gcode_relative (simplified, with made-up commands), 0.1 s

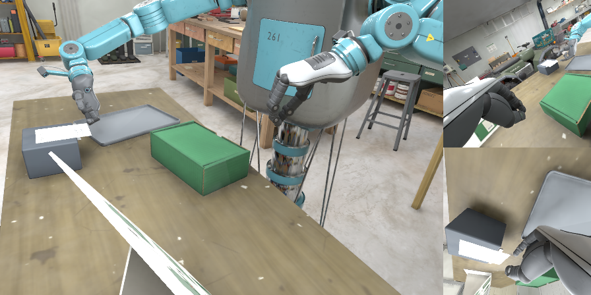R 573 -293 93, 46 89 0, -30 16 -94, 14, tips 15 26 124, 15 67 125, 6 44 75. L 430 183 199, 8 -32 -95, -90 39 -21, 0, tips 15 -41 124, 22 -51 125, 4 -50 125. Base. Camera 898 458 404, -67 -58 -46, -68 73 6

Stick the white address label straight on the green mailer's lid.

T1 G91 G1 X3.1 Y5.1 Z-3.3 A0.0 B0.0 C0.0 S13.6
